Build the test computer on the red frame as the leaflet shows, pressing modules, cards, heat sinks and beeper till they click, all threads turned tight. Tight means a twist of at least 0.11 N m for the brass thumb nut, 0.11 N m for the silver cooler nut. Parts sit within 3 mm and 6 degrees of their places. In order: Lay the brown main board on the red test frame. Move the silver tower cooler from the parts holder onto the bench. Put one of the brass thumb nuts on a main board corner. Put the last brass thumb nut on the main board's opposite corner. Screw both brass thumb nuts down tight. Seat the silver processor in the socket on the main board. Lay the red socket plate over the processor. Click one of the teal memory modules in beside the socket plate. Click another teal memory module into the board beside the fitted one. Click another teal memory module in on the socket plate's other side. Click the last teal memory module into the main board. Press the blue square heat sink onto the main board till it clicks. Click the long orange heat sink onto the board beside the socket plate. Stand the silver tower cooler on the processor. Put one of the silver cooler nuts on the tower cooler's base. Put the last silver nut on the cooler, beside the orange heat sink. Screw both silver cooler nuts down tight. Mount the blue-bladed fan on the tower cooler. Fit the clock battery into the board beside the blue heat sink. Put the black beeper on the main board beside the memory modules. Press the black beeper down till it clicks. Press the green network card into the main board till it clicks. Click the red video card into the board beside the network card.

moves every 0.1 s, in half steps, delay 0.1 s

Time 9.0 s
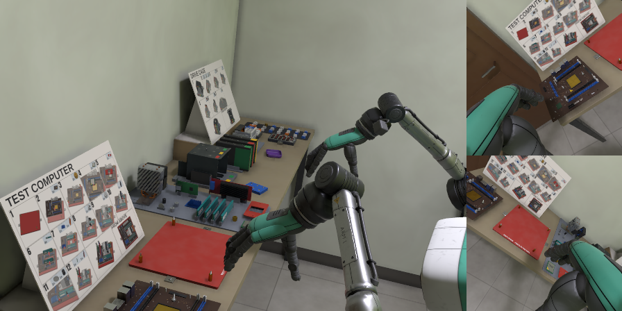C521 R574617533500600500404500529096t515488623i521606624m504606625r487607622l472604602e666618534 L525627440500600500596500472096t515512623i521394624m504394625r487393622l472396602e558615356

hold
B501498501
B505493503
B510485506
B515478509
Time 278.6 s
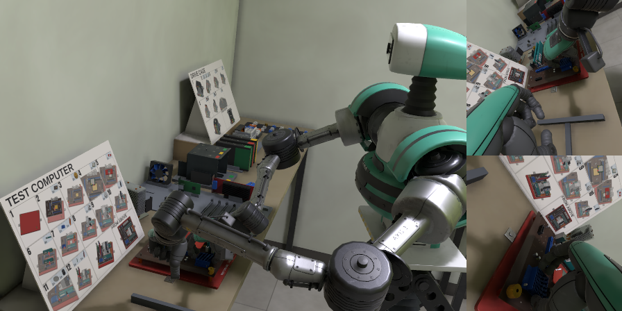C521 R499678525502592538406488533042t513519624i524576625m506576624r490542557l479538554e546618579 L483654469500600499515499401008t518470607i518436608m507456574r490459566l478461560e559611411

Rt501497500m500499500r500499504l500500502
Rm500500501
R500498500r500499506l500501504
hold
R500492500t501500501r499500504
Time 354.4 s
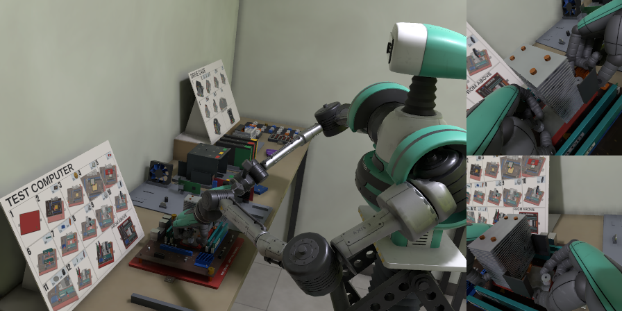C521 R498676567483571432403497522012t515530624i515571627m506544574r490540566l479540559e594607638 L487680544508599515578503438010t518472607i518438607m507456574r490459566l478461560e550628452

R490502521i500491498 L484500487i500498501
R464500515i500490498 L480500482t498497499
R461498503t499501500i500496499 L495500475t496497498
R478502489i500501500e478500493 L516502467t495496497
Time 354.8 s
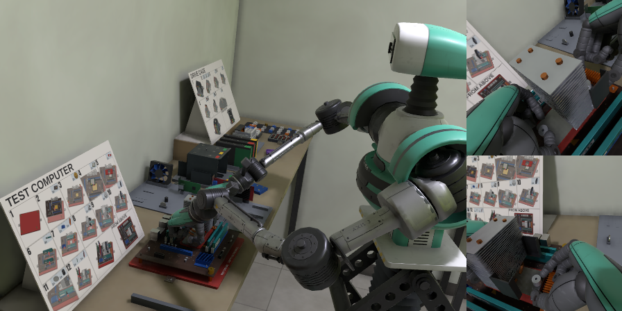C521 R494676570483571432403498522010t516528625i515562625m506544574r490540566l479540559e591606637 L486679541508599514578503438010t519472608i518436608m507456574r490459566l478461560e550628450

R489502481t499501500 L528502484
R490498478t500504499 L522500504t500500499
R513498479t501508499 L523502516t501501500i500503498
R539498486 L524502517t501501501
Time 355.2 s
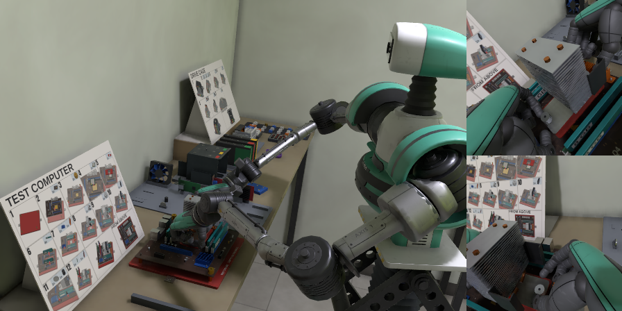C521 R492676567483571432403498522015t514524625i515564625m506544574r490540566l479540559e590607636 L489679540507599515579503438011t517470605i517431610m507456574r490459566l478461560e551629447

R538498496t501505499 L506502523i501507497e492494517
R520498511t501500500 L479500529i501508497
R511500519t500499500 L474498518i501506498
R510502525t500498500i500494499 L481498496i500500501
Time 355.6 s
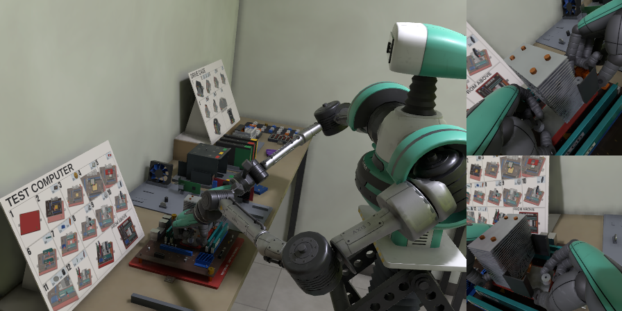C521 R498676567483571432403498522013t515530624i515571626m506544574r490540566l479540559e594607638 L487680544508599514578502438010t518472607i518438607m507456574r490459566l478461560e549628452

R491502523i500491499 L484498487
R464500515i501490498 L480498485i499498501
R460498501i501493499 L495500475t497497498i500499500
R478502489t498502500i500499500 L516502467t496496497i500499500
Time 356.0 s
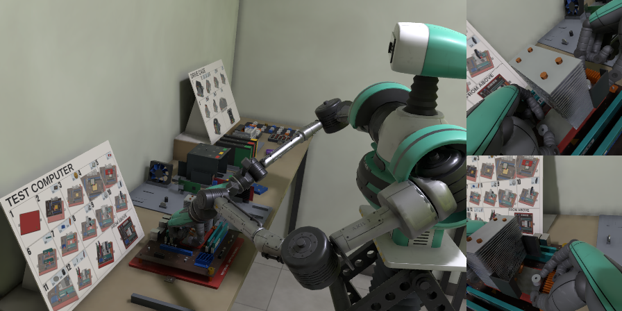C521 R494676570483571432403498522010t516528624i516562625m506544574r490540566l479540559e590605637 L486679541508599515578503438011t519472607i518436608m507456574r490459566l478461560e550627450

R489502481i500503501 L526502482
R490498478t500505500 L522500504t499500500
R511498480t501507499 L521500517t500501501
R537498487t501508499i499501500 L522500519t501501501i501505498
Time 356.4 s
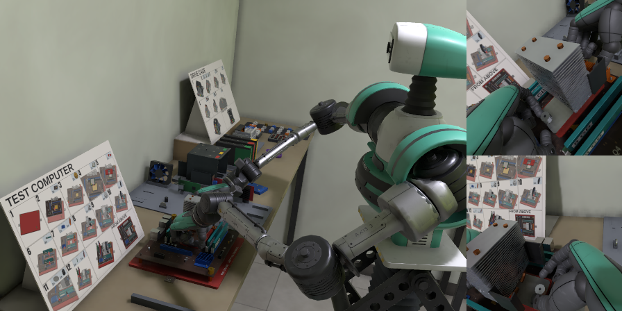C521 R492676567483571432403498522015t514524625i515564625m506544574r490540566l479540559e590607636 L489680540507599515579503438011t517470606i517431609m507456574r490459566l478461560e551629447

R538496496t500506499 L506500523i501507497
R520498511t500501500 L480500528i501508497
R506500513t500498500 L476500526i501506498
Ri501494499 Li500500501
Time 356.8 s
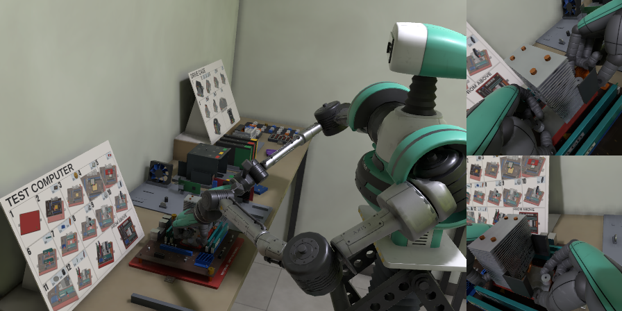C521 R498676567483571432403498522011t515531624i515570626m506544574r490540566l479540559e594607637 L487680545508599515578503438009t518471607i518438607m507456574r490459566l478461560e550628453

Ri501493498 Li500498501
Ri501492498 Lt499498499
Ri500491498
R505500504i500490498 L499498498t499498499
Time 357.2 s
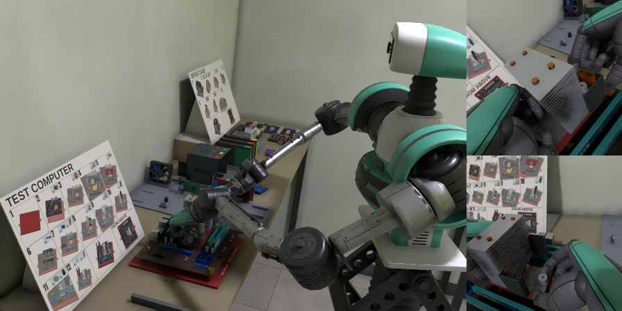C521 R498676567483571432403498522013t515529624i515570626m506544574r490540566l479540559e594607637 L487680545508599515578503438010t518471607i518436608m507456574r490459566l478461560e550628453

R511500512i501489497 L494498492
R510500518i501488497 L490498485i499499500
R483500514i501487497 L483498482t498498498
R460500508i501489498 L483498478
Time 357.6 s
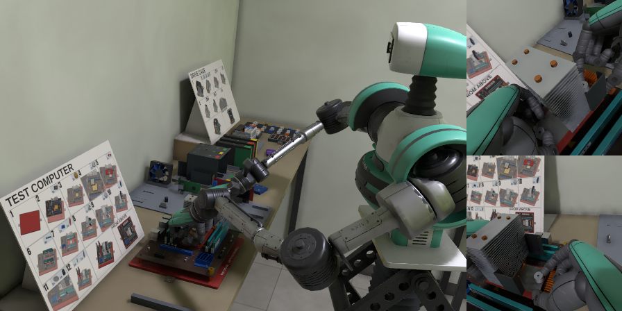C521 R498676570483571431403498522012t517526625i515562624m506544574r490540566l479540559e594606638 L487680544508599515578503438011t521472608i518436608m507456574r490459566l478461560e550628452

R464500498 L500500468t495496497
R483502485i499504501 L519500468t494496497
R490500478t499503500i499507502 L527502489t498499499
R494498477t500506499 L518500509t501501501i500501500
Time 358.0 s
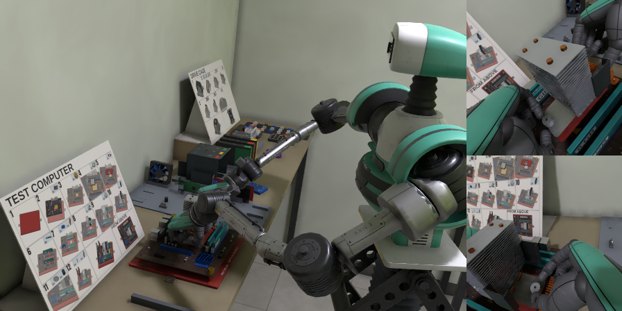C521 R493676568483571432403498522014t513523625i516561625m506544574r490540566l479540559e589607636 L489680539507599515579503438010t516469605i517432609m507456574r490459566l478461560e551629446

R519498482t501508499i500504501 L521502517
R541498489t501508498 L521502520i501506498e496500505
R533498502t501503499i500502500 L498500526i501507498
R516498513t500499500i499501500 L476500529i501508497
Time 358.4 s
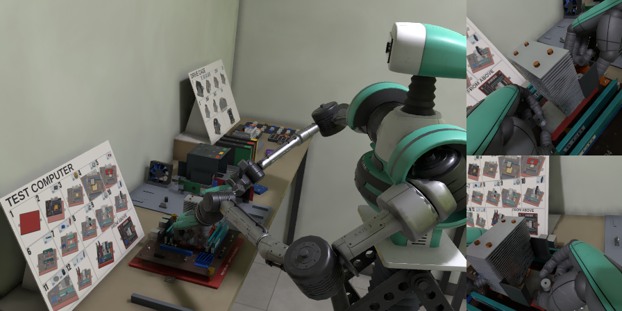C521 R497676566483571432403498523009t515531624i516567626m506544574r490540566l479540559e593608637 L490680542508599514578503438011t515470606i517433609m507456574r490459566l478461560e550629449

R512498521i499496499 L475498512i501503499
R507500524t500498501 L483500492i500499500
R482502520i500491498 L482498484
R459500511i501491498 L481498479
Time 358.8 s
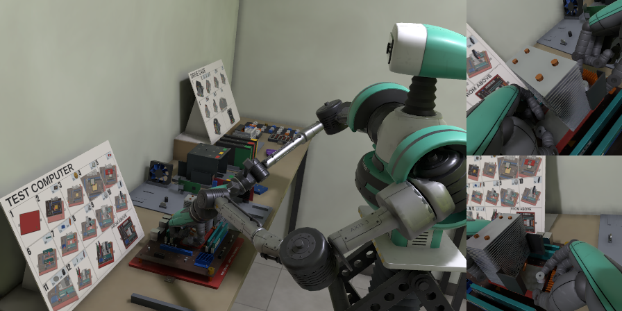C521 R499676570483571432403498522013t516529624i514569626m506544574r490540566l479540559e594606638 L487680544508599515578503438011t520472607i518437607m507456574r490459566l478461560e549628452

R463500499i500496499 L501500470
R481502486i500500501 L520502469t496497498
R488500479t499503499i500502501 L527502489
R494498477t500506499 L521500510
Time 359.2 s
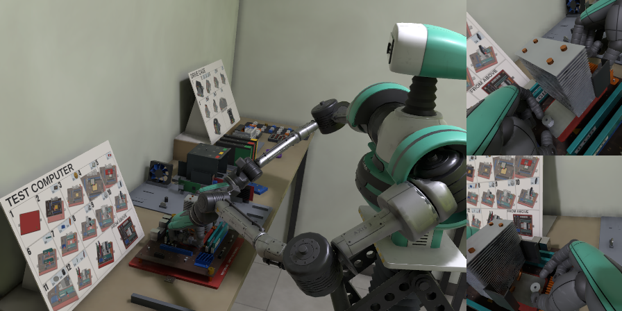C521 R493676569483571432403498522016t514523625i515564625m506544574r490540566l479540559e589607636 L488680539507599515579503438010t517470606i517433608m507456574r490459566l478461560e551629446

R519498482t501509498e510506500 L522502519t501500500
R543498488t501509498 L520502518i501506499
R534496501t501504499 L497500524i501507498
R516498513t500499501 L478500527t501501501i501507498
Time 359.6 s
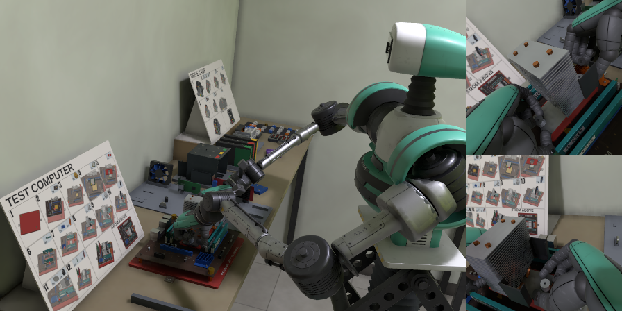C521 R498676566483571432403498522010t515531623i515569626m506544574r490540566l479540559e593607637 L490680543508599515578503438010t517470606i517435608m507456574r490459566l478461560e551629449

R510500522 L475498512
R507502524i500493498 L481498494i500499500
R482502520t500499500i500491498 L482500484t499498499
R459500511i500491498 L483500482
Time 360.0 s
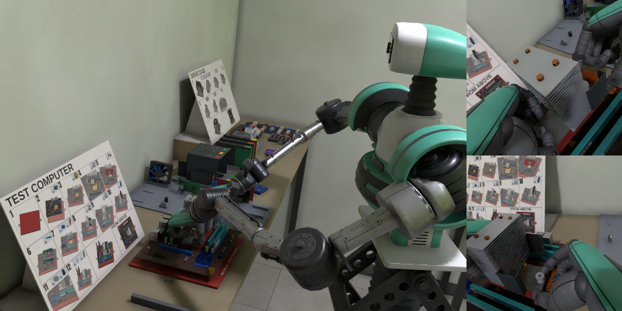C521 R499676570483571432403498522013t516529625i515568626m506544574r490540566l479540559e593605638 L487680544508599515578503438012t520474608i518437607m507456574r490459566l478461560e549628452

R463498499 L498502487t497496498
R481502486i500501500 L514502493t496496497
R489502481 L516502499t497496498
R494498477t501506499 Lt499499499
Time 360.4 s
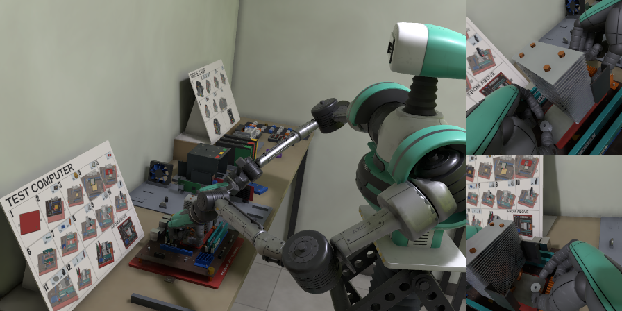C521 R493676569483571432403498522015t513523625i515563625m506544574r490540566l479540559e589606637 L488680542508599515578503438009t517470606i518436607m507456574r490459566l478461560e550629449

R518498480t502508499i500501501 Lt501501500
R540498487i500501500 L499500498
R532498500t501501500 Lt501501501
R515500514t500499500
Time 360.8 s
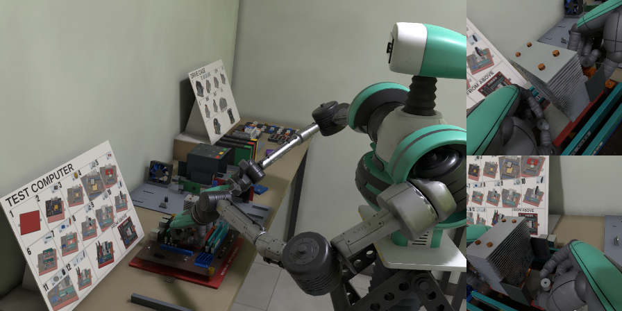C521 R498676566483571432403498522011t515530624i515568626m506544574r490540566l479540559e593608637 L488680542508599515578503438009t517470606i518436607m507456574r490459566l478461560e550629449

R510500522i500496500
R507502524i500494499
R483502521i500491499
R460500513i500491498
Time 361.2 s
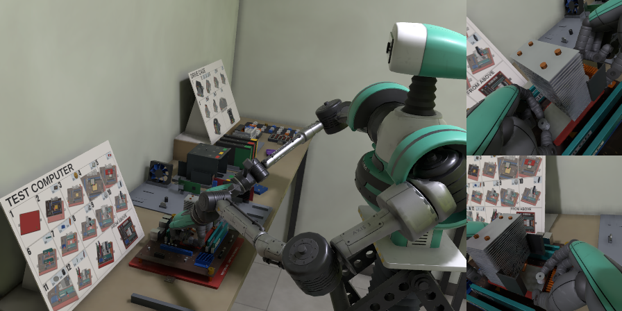C521 R497676570483571431403498522013t517527625i515566626m506544574r490540566l479540559e593606638 L488680542508599515578503438009t517470606i518436607m507456574r490459566l478461560e550629449

R466498499i500496500
R485500486i500501500
R491500480t499504499
R491498480i500502500
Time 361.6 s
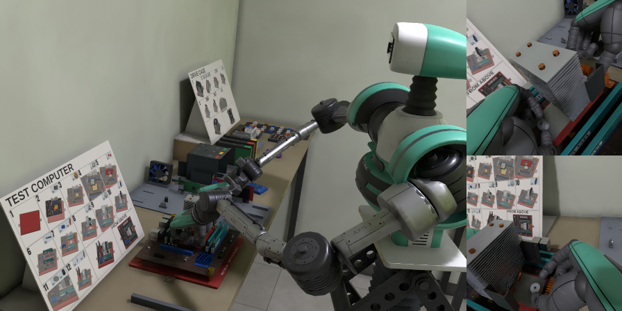C521 R493676569483571432403498522014t514525625i515563625m506544574r490540566l479540559e590607636 L488680542508599515578503438009t517470606i518436607m507456574r490459566l478461560e550629449

R505498494t501507499
R521498505t502508499
R519498506t501507499
hold
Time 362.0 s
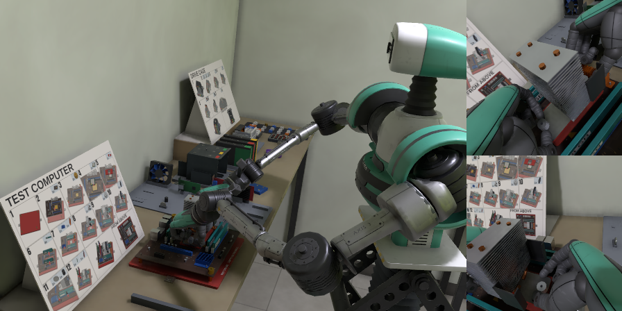C521 R495676568483571432403498523008t515531624i515564625m506544574r490540566l479540559e592607637 L488680542508599515578503438009t517470606i518436607m507456574r490459566l478461560e550629449

Rt500499500
Rt500497500
Rt500497501
hold
R507500493 L503500491
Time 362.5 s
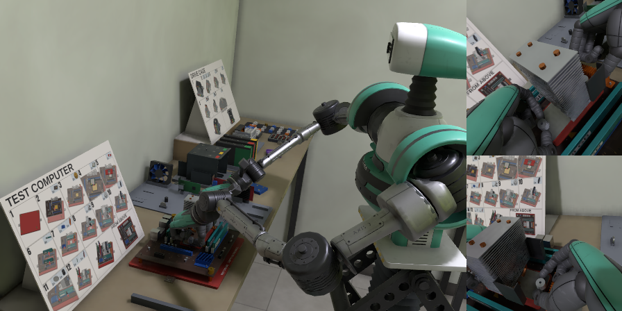C521 R496676568483571432403498522010t515529625i515564625m506544574r490540566l479540559e592607637 L488680542508599515578503438009t517470606i518436607m507456574r490459566l478461560e550629449

R516502482 L504500478500502500500
R515502487 L506500481
R509500503 L512500499
R510500518i500496499 L518500512
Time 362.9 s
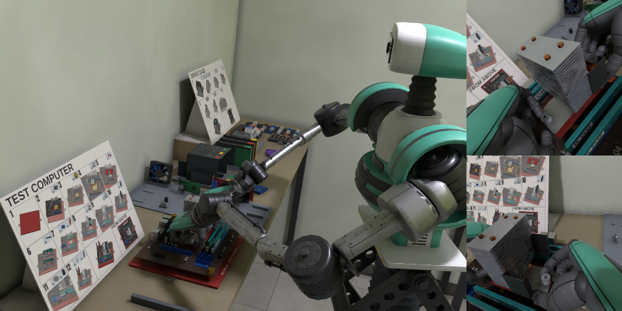C521 R498676567483571432403498522013t515529625i515569626m506544574r490540566l479540559e594608637 L489680539508599515578503438011t517470606i517432609m507456574r490459566l478461560e551629447

R513500523i500494499 L523500516i501505499
R497500521 L511502524
R470498516i500491499 L485502532i501508498
R461498507i500493498 L474500522i501506498
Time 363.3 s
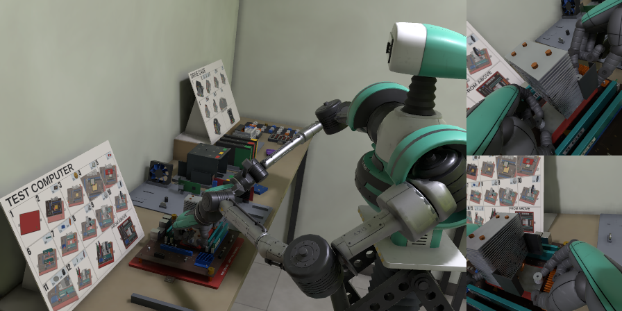C521 R495676570483571432403498522011t517527625i515563625m506544574r490540566l479540559e592606637 L488680544508599514578503437009t517470606i518437607m507456574r490459566l478461560e550629451

R475500495t498503499i500499500 L477498499i500500499e488488508
R489500483t498502499i500502500 L481500486i500498500
R487500477t499505499i500503501 L478500481
R503500479t500506498 L490500475t497497498
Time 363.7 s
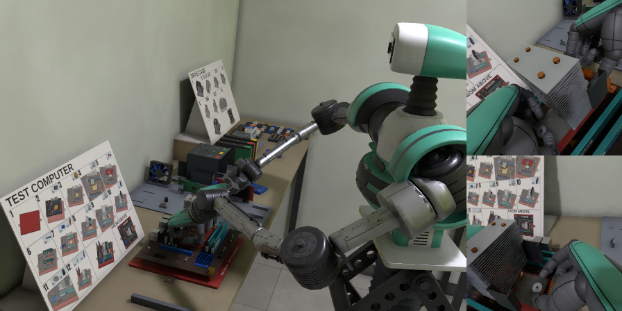C521 R493676567483571432403498522014t514525625i515564625m506544574r490540566l479540559e589607636 L486680543508599514578503437012t522473608i518436607m507456574r490459566l478461560e549627452

R530502484t501507498 L511502466t495496498
R536500492t501505499 L523502477t495497498
R521498510t500500501 L523500499t499500500
R511498519t500498501 L522498514i500501500
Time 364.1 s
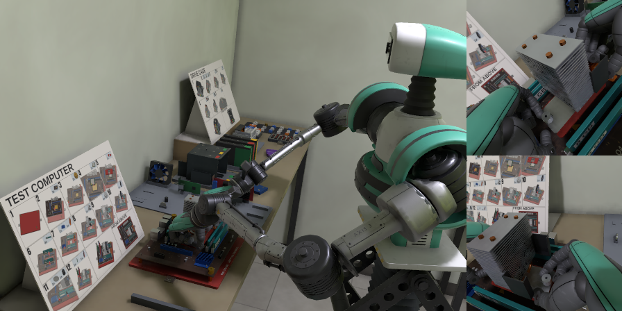C521 R498677566483571432403498522010t515531624i515567626m506544574r490540566l479540559e594608637 L488680539508599515578503438010t516469606i517433608m507456574r490459566l478461560e551629446

R512500525 L525500519t501501500i500503499
R498500526i499495498 L511500524i501505499
R470498516i500493498 L485500532i501507498
R460498505i500494498 L471498522i501506498
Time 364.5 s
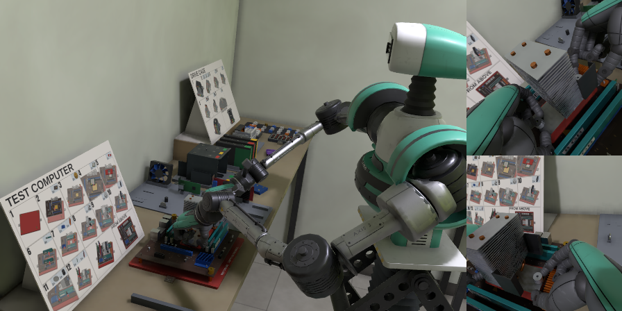C521 R496676570483571431403498522013t517526625i515565625m506544574r490540566l479540559e593606638 L489680544508599514578503437010t517471606i518436608m507456574r490459566l478461560e550629451

R475500495i500499500e476498492 L476498500i500501499
R489502483 L481500486t500499500i500499500
R487500477t499505499i500501501 L478500481
R503502479 L490502475t497497499
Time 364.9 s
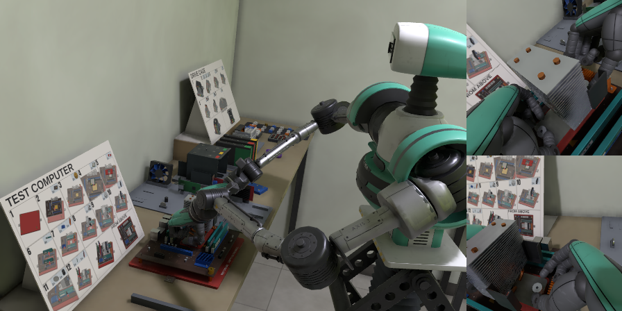C521 R493676567483571432403498522014t514525625i515565625m506544574r490540566l479540559e589607636 L486680543508599515578503437012t522473608i518436607m507456574r490459566l478461560e549627452

R528500484t501507499 L512502465t495496498
R536500492 L525502476t495496498
R521500510t501501500 L523500499t499499499
R512498518t500498500 L520500515t500501500i500501500
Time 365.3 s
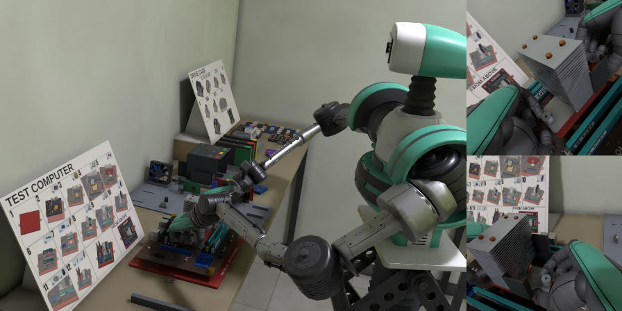C521 R498677566483571432403498522009t515531624i515567626m506544574r490540566l479540559e593608637 L488680539508599515578503438010t516469606i517433608m507456574r490459566l478461560e551629446

R512500525 L525500519t501501500i500503499
R497500524i500495498 L511500524i501505499
R470500516i500493498 L485502532i501507498
R461498507t499501500i500494498 L473500521i501506498
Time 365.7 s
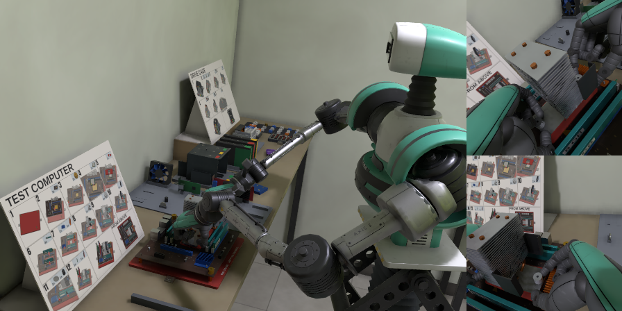C521 R496676570483571431403498522013t517527624i515565625m506544574r490540566l479540559e592606638 L489680544508599515578503437009t517470606i518436608m507456574r490459566l478461560e550629451

R477500494i500499500 L477500499i500501500
R488502482t498502500i500501501 L481500486i500499500
R487502477t499505500 L479500483
R503500479 L489500476e496494481
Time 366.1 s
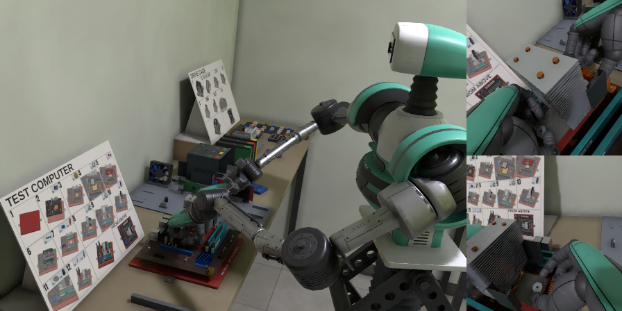C521 R493676567483571432403498522014t514525625i515565626m506544574r490540566l479540559e589607636 L486680543508599515578503437011t522473608i518437607m507456574r490459566l478461560e550628452

R529500482t500507499 L511502463t495497498i500499500
R536500492t500505499 L524502474t495497498
R521498510t500501499 L523500499t499499500
R511498519t500499500 L520498515
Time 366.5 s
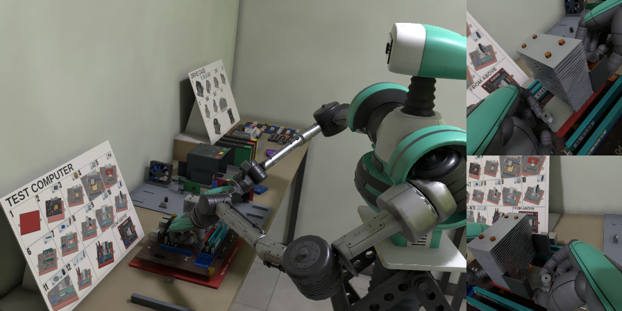C521 R498676566483571432402498522010t515531624i515568626m506544574r490540566l479540559e593608637 L489680539508599515578503438011t517470606i517432609m507456574r490459566l478461560e551629446

R512500525t500498500 L525498519t501501500
R497500524i500494498 L511500527i501505499
R470500516t500498500 L486500533i501508498
R461498507t499500500i500494498 L473498521
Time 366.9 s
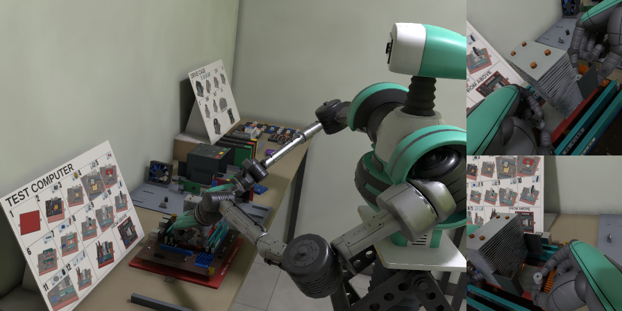C521 R496676570483571431403498522011t517528625i515564625m506544574r490540566l479540559e592606638 L489680544508599514578503437010t517471606i518436608m507456574r490459566l478461560e550629451

R477500494i500499500 L476500500i500501500
R489502483t498502500i500501501 L482502488i500499500
R487500477 L478500481t499498500
R485500481t500505499 L476500483t497497499i500499500
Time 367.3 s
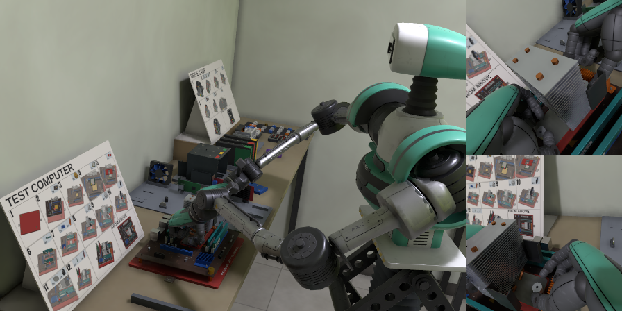C521 R493676567483571432403498522015t514525625i515565626m506544574r490540566l479540559e589607636 L486680544508599515577503437012t522473608i518437607m507456574r490459566l478461560e549628452

Rt500507499 Lt495496499
Lt493495498i499498501m499500500
Rt500508499 Lt492494497
Rt500509498 Lt491493496
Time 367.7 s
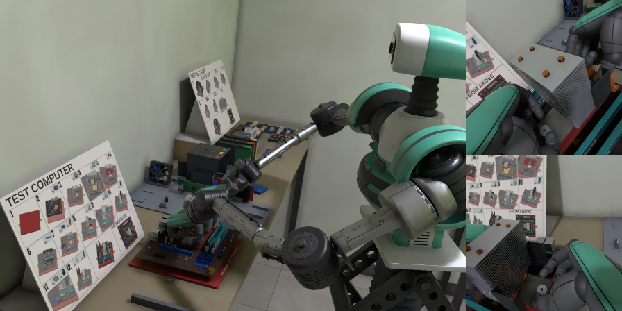C521 R493676567483571432403498523014t515525625i515564625m506544574r490540566l479540559e589608636 L486680543508599515577503437013t521475609i518437608m506456574r490459566l478461560e549627452

R493500497i500501500 L486504490t491492495
R506500501t501510498 L501504480i499497501
R519500506 L521504471t497492495m501500500
R518500505503492501500t500509498 L525504480t502498499i500499500
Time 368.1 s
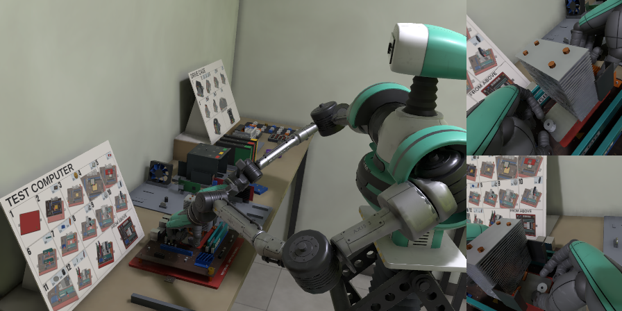C521 R494677567483571432403498522010t516530624i515565625m506544574r490540566l479540559e591608637 L487680539508599515578503437007t513467604i517434609m506456574r490459566l478461560e550628447

R509498503507486500500 L517500496t504503502i500501499
R501496502507482500500 L509498506
R497498499506480498500t500502499 L507500510i501504499
R496498498506480498500t499500500 L508500512t501502501
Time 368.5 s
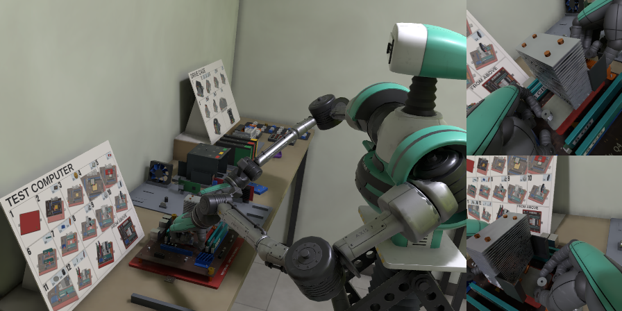C521 R495677567493574434400498508006t515534623i515565625m506544574r490540566l479540559e585599637 L488680538508599514578503438010t517470606i517433609m507456574r490459566l478461560e551629446

R496498498507482500500t500499500 L511500512i501505498
R499496506507486500500t500499500 L516500516
Rt500498500 L525500519i501505498
Rt499498500 L516500520i501507498
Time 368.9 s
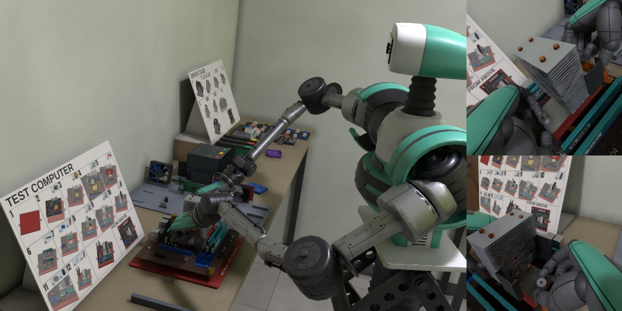C521 R495676568498577436400498500008t515531624i515565625m506544574r490540566l479540559e576588634 L491680541508599515578503437012t516471606i517432609m507456574r490459566l478461560e551629447

L490500528i501509497
Rt499498501 L475500524i501507497
R500500500 L476498504i500500499
L482500488i500497501
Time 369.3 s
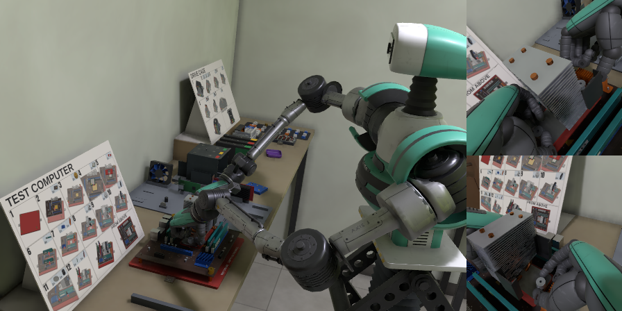C521 R495676568498577436400498500010t515530624i515565625m506544574r490540566l479540559e576588634 L487680545509599514578503437010t518473607i518439606m507457574r490459566l478461560e550628453

Rt500499500 L479500483t499497499
L487500477e497492485
Rt500498500 L506500467i499498501
L524502474t496496497
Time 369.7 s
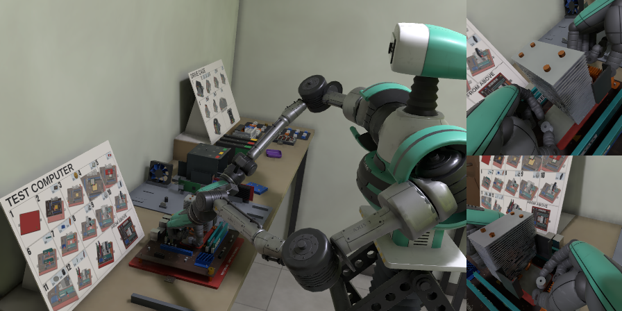C521 R495676568498577436400498500010t515529624i515565625m506544574r490540566l479540559e576587634 L487680540507599514578503437009t518471607i518436607m507457574r490459566l478461560e550628448

L524502496t499499499
L520498511
L524500517t501501501i501503499
L515500521i501505498
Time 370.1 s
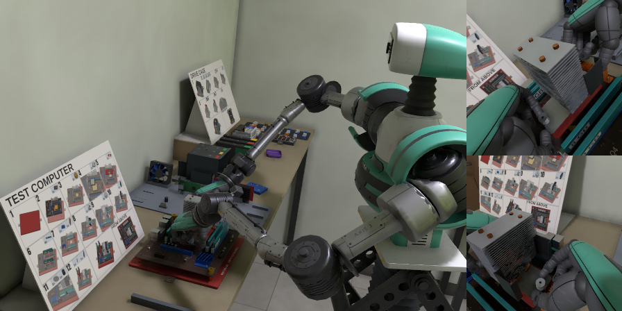C521 R495676568498577436400498500011t515528624i515565625m506544574r490540566l479540559e575588634 L491680541508599515578503437011t516470606i517431609m507457574r490459566l478461560e551629447

Rt499500500 L488500528i501508497
L473500524
L475498505i500501500
Rt500501500 L483500490i500499501
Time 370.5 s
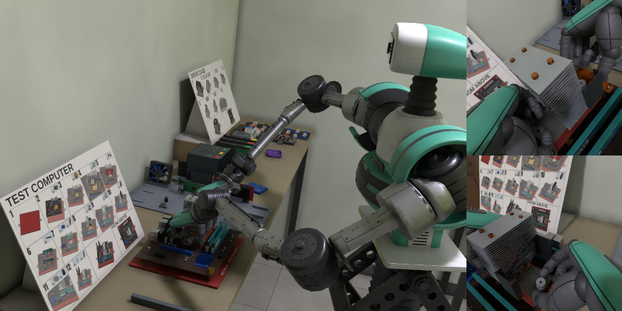C521 R495676568498577436400498500011t515528624i515565625m506544574r490540566l479540559e575588634 L487680544509599514578503437011t519473608i518437607m507457574r490459566l478461560e549628452

L479500483
L483500482
L503502486t495496497i499498500m499500501
L514502493499482498500
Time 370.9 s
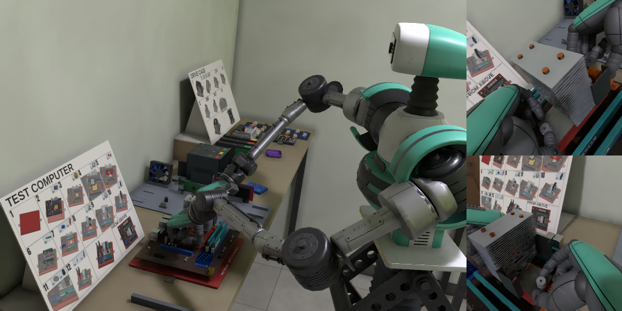C521 R496676568498577436400498500010t515529624i515565625m506544574r490540566l479540559e576588634 L487680542508599515578503437010t519472607i518436608m506457574r490459566l478461560e550628450

L515502497494446499500t497497497
L509496499494418502500t500499500
L506494501495408503500t501501501
L501496502499422503500i500501500e512516553
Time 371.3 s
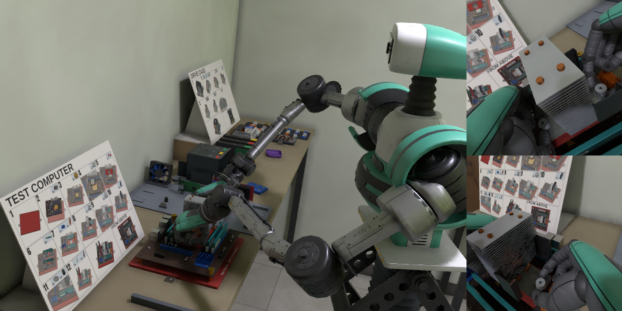C521 R495676568498577436400498500010t515529624i515565625m506544574r490540566l479540559e575587634 L488680542499599514600503491008t517469606i517435608m506457575r490459566l478461560e554634456

L501500502499458503500t501502501
hold
Rt500499500 L499500498
hold
